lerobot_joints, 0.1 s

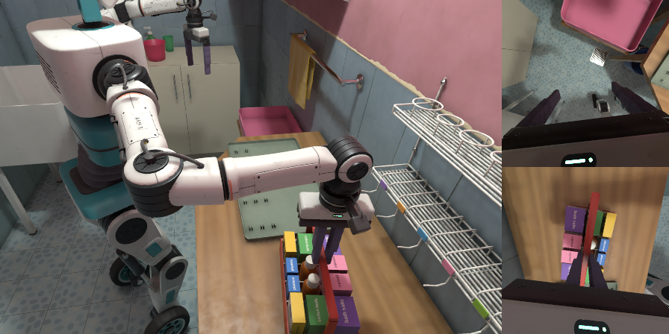R joints 102 111 -97 83 -95 93 104, 216 -694 146, 0 0 -100, -75 66 0, 15. L joints 97 44 -87 85 -86 98 -138, 521 257 226, 0 0 -100, 0 -100 0, 128. Torso joints 387. Base. Camera -160 -888 687, 52 60 -61, 76 -65 2
{"right_j1.pos": 101.7, "right_j2.pos": 111.0, "right_j3.pos": -97.4, "right_j4.pos": 83.4, "right_j5.pos": -94.7, "right_j6.pos": 93.1, "right_j7.pos": 104.0, "right_grip.pos": 12, "left_j1.pos": 96.6, "left_j2.pos": 43.6, "left_j3.pos": -86.7, "left_j4.pos": 85.1, "left_j5.pos": -85.8, "left_j6.pos": 98.2, "left_j7.pos": -138.0, "left_grip.pos": 100, "t1.pos": 387.2, "forward.pos": 0.0, "left.pos": 0.0, "turn_left.pos": 0.0}

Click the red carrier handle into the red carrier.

{"right_j1.pos": 103.2, "right_j2.pos": 111.3, "right_j3.pos": -100.2, "right_j4.pos": 83.5, "right_j5.pos": -95.1, "right_j6.pos": 91.4, "right_j7.pos": 103.9, "right_grip.pos": 7, "left_j1.pos": 96.6, "left_j2.pos": 43.5, "left_j3.pos": -86.8, "left_j4.pos": 84.9, "left_j5.pos": -85.9, "left_j6.pos": 98.2, "left_j7.pos": -138.0, "left_grip.pos": 100, "t1.pos": 387.3, "forward.pos": 0.0, "left.pos": 0.0, "turn_left.pos": 0.0}
